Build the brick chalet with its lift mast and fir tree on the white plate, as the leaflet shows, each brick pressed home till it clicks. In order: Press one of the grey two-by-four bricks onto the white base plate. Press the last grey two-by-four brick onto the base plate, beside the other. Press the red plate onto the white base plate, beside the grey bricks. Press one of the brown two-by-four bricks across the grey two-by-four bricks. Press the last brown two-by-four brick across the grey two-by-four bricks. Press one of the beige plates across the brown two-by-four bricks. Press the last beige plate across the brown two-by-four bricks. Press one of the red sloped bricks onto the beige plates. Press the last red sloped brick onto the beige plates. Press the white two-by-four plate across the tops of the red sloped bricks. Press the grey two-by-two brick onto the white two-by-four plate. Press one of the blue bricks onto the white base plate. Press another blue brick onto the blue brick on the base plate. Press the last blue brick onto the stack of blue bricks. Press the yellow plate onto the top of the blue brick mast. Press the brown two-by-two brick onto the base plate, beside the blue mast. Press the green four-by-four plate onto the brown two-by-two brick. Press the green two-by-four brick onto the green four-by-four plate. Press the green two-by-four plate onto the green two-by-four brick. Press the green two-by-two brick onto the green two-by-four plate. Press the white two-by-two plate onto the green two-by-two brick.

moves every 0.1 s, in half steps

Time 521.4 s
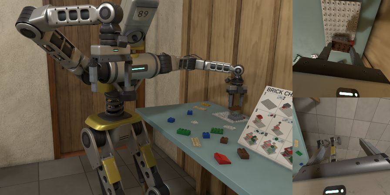C513 R475540450500600500426500433110e408491477 L635604636499600501597500525057e566541661

L513504438500462500500
L506512466498480501500
L503520490
L500518500500498500500
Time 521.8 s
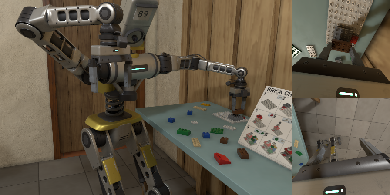C513 R475540450500600500426500433110e408491477 L636607630499600500593501538057e571540657

L500510500
L500504500
hold
hold
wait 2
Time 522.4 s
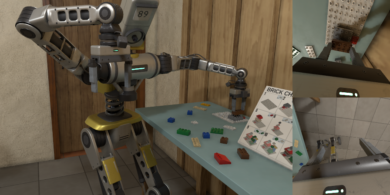C513 R475540450500600500426500433110e408491477 L636608630499600500592501538057e571540657

L500508500499500498500
L498516501
L498514501
L500508500
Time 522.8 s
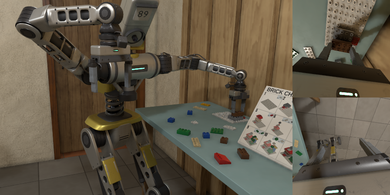C513 R475540450500600500426500433110e408491477 L636610630500600500592500538057e571540657

L502506499
L501510502
L500518500
L500528500
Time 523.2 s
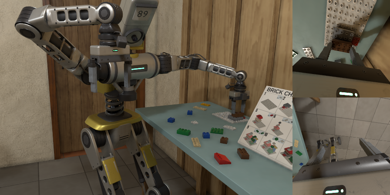C513 R474540450500600500426500433110e408491477 L636612630500600500592500538057e571540657

L501534502
L501528502
L501530502
L501530502500500500500
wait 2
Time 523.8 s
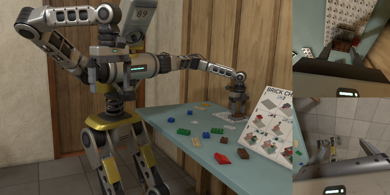C513 R474541450501600500426500433110e408491477 L636612630500600500592500538057e572540657

L501514502
L501502502500500500510
L501500502500500500507
L498500501
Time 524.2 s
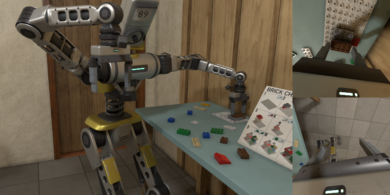C513 R475540450500600500426500433110e408492477 L636612630500600500592500538064e571540657

hold
L499496498
L499482496
L493468488500496500500e490504508
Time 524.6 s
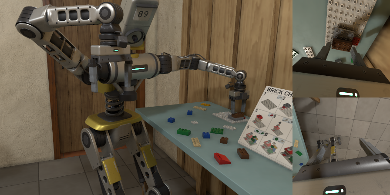C513 R475540450500600500426500433110e408491477 L636609629500600500592500538064e571540657

L473474457500486500500e490506508
L455488425500478500497e495504504
L450496410500476500500e503500497
L447502409500474500500e512498491
